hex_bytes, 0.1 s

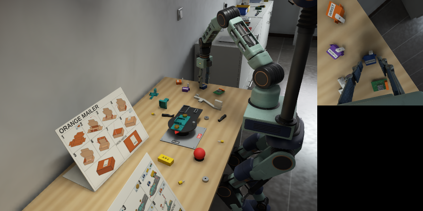R 273 819 1700, 1 100 0, 74 -1 67, 56. Base. Camera 865, -2 50 86, 100 4 0

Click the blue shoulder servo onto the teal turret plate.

7FD805826800800800978800800800
